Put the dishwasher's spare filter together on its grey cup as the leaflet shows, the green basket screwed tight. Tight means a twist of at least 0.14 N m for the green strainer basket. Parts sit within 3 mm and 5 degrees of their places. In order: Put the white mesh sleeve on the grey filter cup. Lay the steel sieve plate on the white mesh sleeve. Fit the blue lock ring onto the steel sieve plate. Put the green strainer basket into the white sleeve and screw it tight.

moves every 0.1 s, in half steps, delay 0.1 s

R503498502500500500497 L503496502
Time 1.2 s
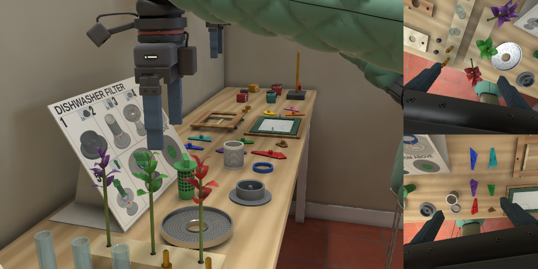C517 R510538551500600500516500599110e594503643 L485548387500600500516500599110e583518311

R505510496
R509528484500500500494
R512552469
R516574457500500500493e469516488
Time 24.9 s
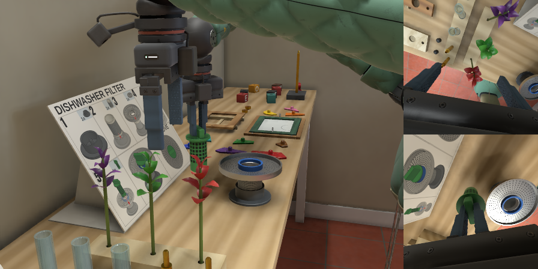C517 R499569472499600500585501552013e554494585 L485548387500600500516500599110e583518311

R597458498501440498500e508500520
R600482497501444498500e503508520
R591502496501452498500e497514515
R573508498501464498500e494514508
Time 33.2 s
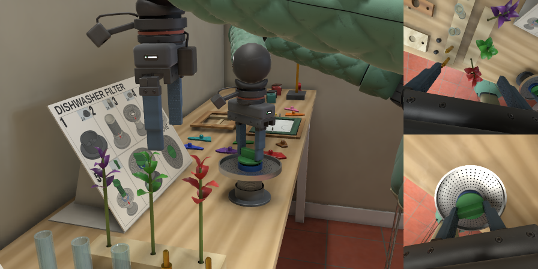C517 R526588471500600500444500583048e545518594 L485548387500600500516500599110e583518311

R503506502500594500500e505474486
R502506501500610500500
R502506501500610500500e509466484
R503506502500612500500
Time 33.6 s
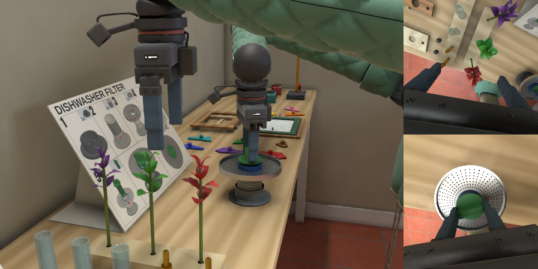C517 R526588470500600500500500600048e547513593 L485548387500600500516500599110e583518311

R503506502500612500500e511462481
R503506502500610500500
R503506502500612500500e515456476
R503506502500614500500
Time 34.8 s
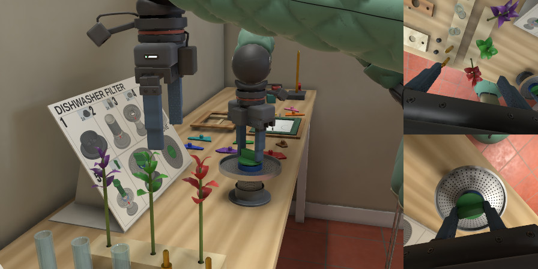C517 R526589470500600499551499414048e565476577 L485548387500600500516500599110e583518311

R503506502502618501500e538444426
R502506504502618501500
R503506502502616501500e541448411
R502504504501598498500
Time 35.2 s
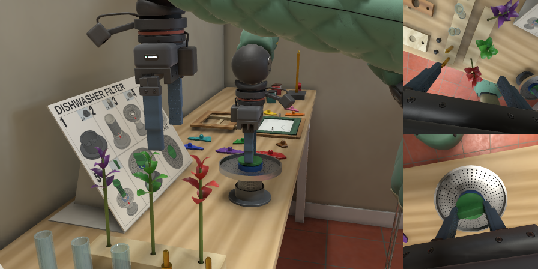C517 R526589470500600499466499406048e575463564 L485548387500600500516500599110e583518311

R502502504501568498515
R502500504502538501500
R502500504502514501500
hold
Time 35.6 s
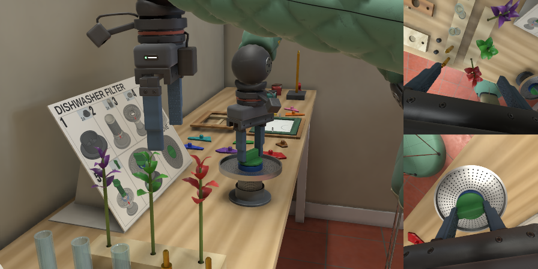C517 R526589470500600500422499438063e583455553 L485548387500600500516500599110e582518311

hold
R503496502500472500500
R503496500500426500500
R502498501500396500500e439558562
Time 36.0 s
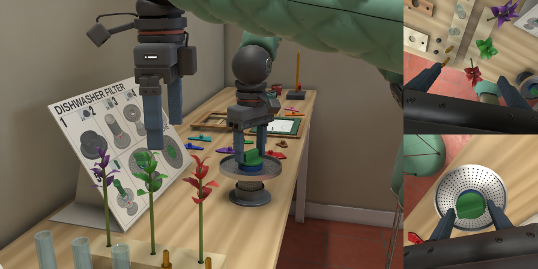C517 R526589470500600500433500426063e579459558 L485547387500600500516500599110e583518311

R500498503500390500500
R502496501500390500500
R503496500500388500500
R504496501500388500500e445570550
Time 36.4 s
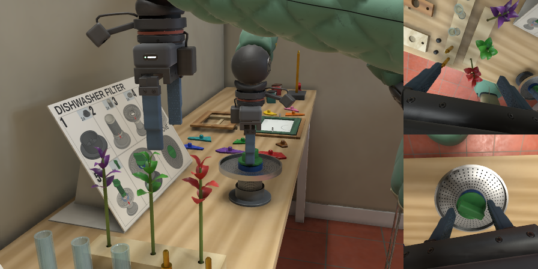C517 R525589471500600500511500401063e568472573 L485548387500600500516500599110e583518311

R503498502500390500500
R503498502500388500500e453570538
R502500501500390500500
R502498501500388500500e459568530
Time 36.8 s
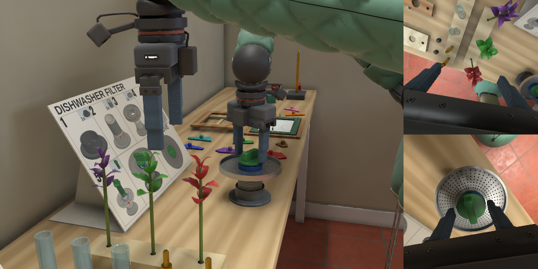C517 R526589471500600500582500443063e559485583 L485548387500600500516500599110e583518311

R502498501500390500500
R503498502500388500500e465566522
R503498502500390500500
R502498501500390500500e468562517
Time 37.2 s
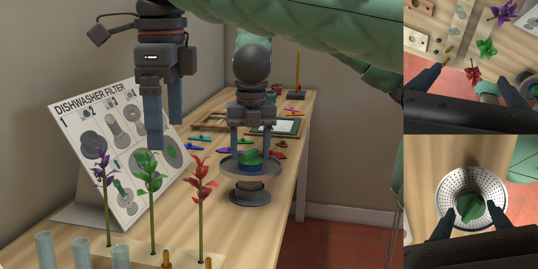C517 R526589471500600500599500513063e554495587 L485548387500600500516500599110e583518311

R502498501500388500500
R502498501500390500500e474556509
R503498502500388500500
R504498501500388500500e477554505
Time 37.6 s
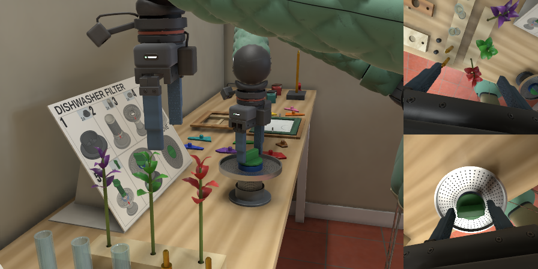C517 R525589471499600500555500583063e549507592 L485548387500600500516500599110e583518311

R502498501500388500481
R502498501500390500500e479550502
R502498501500390500460
R504498501502416501460
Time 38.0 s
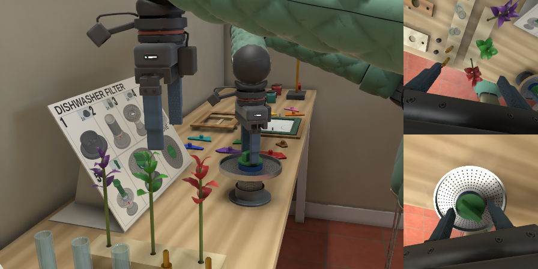C517 R525589471500600499474501596062e546517594 L485548387500600500516500599110e583518311

R503498502502460501461
hold
hold
R503498500500502500500
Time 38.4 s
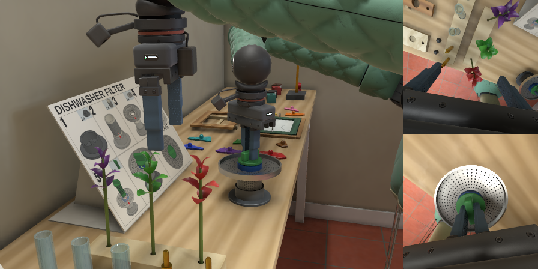C517 R526589471500600500438500579013e544522595 L485548387500600500516500599110e583518311

R502500501500510500500e496502492
R502504501500524500500e499494492
R502504501500560500500
R502504501500592500500e504476488
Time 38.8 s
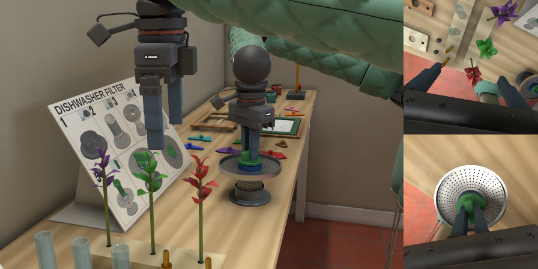C517 R526589471500600500445500584013e545520595 L485547387500600500516500599110e583518311

R502506501500608500500
R502506501500612500500e509466484
R503506502500612500500
R503506502500610500500e510464483
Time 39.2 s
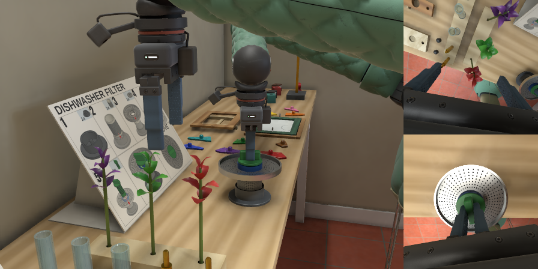C517 R526589470500600500519500598013e547512593 L485548387500600500516500599110e583518311

R503506502500612500500
R503504502500612500500e512460476
R503504502500612500500
R503506502500610500500e515456472
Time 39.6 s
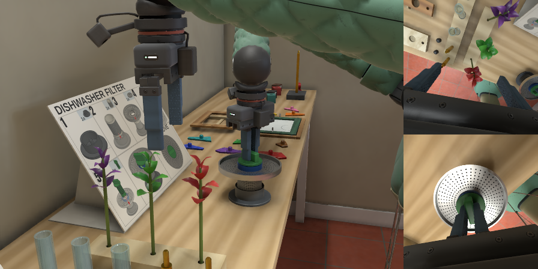C517 R526590470500600500590500543013e552499589 L485548387500600500516500599110e583518311

R503506502500612500500
R503506502500612500500e517452466
R503506502500612500500
R503508502500610500500e520452458
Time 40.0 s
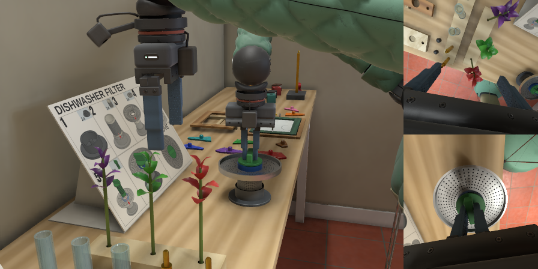C517 R526590470500600499596500471013e557490585 L485548387500600500516500599110e583518311

R503510502500612500500e523450450
R503510502501610498500e524450446
R503512502501612498500
R503514502501608498500
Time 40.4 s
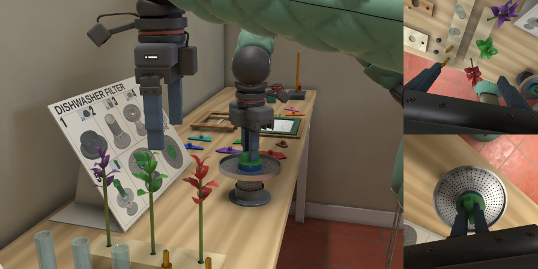C517 R526590470500600499543499410013e564477577 L485548387500600500516500599110e583518311

R503514502501590498500
R503514502500564500500
R503514502500558500500
R503514502500556500500
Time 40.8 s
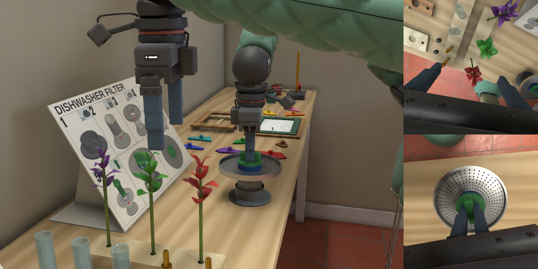C517 R526590470500600500479500402013e571467568 L485548387500600500516500599110e583518311

R503514502500554500500
R503512502500552500500e509484453
R503512502500542500500e506490457
R502498501500480500500e479520509
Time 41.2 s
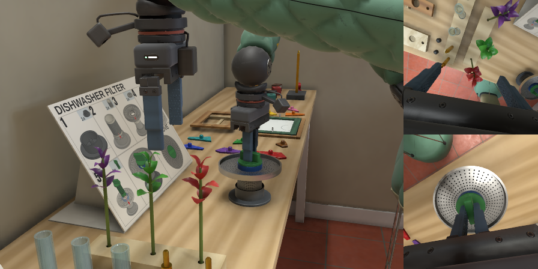C517 R525590470500600500442500418013e576461561 L485548387500600500516500599110e583518311

hold
hold
hold
L506496499
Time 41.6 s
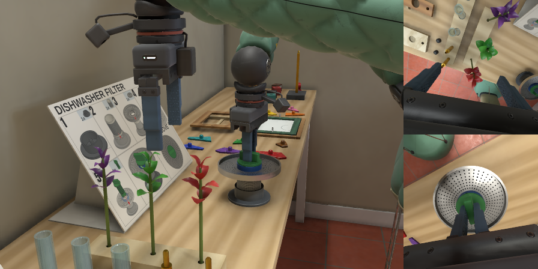C517 R525590470500600500450500413013e575462562 L485548387500600500516500599110e583518311

R504498501500502500525
hold
hold
hold
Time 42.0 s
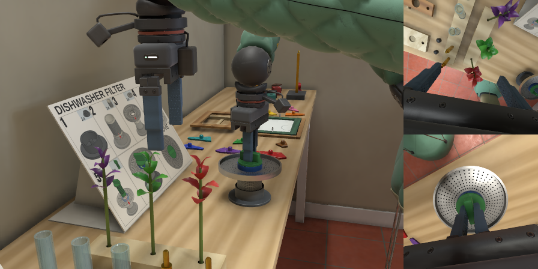C517 R525590470500600500449500414025e575462562 L485548387500600500516500599110e583518311

hold
hold
R503486502
R503466502
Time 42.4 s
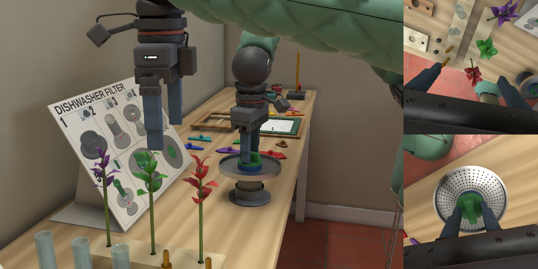C517 R525590470500600500449500414038e575462562 L485548387500600500516500599110e583518311

R510438503500500500514
R525412503
R541400504500500500534
R551402504
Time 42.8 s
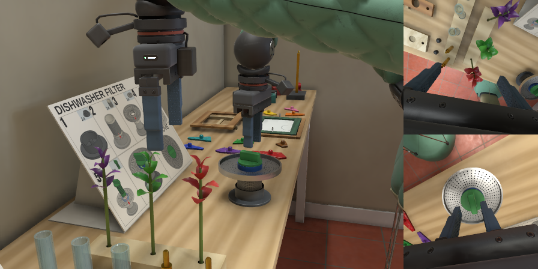C517 R528578471500600500449500414046e582458567 L485548387500600500516500599110e583518311

R547420503500500500512
R535442503
R520468502
R509486501
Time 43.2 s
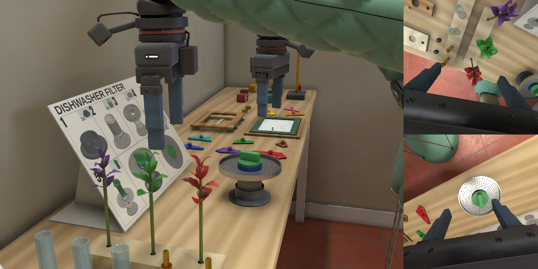C517 R538559471499600500449500414080e593452573 L485547387500600500516500599110e583518311

hold
hold
hold
hold
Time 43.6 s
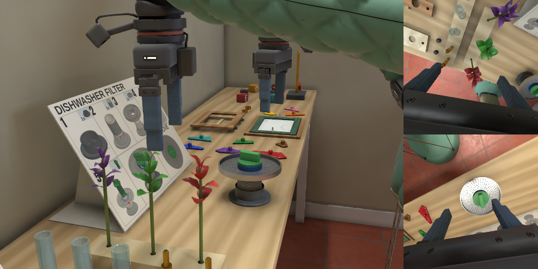C517 R538559471500600500449500414080e594452573 L485548387500600500516500599110e583518311

hold
hold
hold
hold
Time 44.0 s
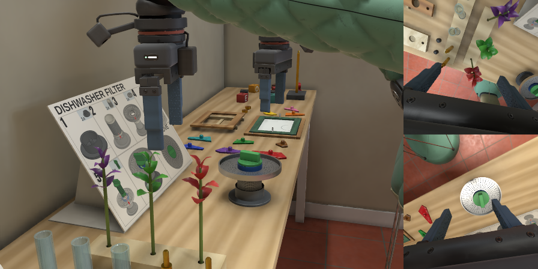C517 R538559471500600500449500414080e593452573 L485548387500600500516500599110e583518311

hold
hold
hold
hold
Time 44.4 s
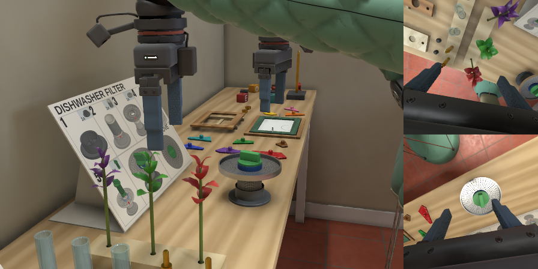C517 R538559471500600500449500414080e593452573 L485548387500600500516500599110e583518311

done
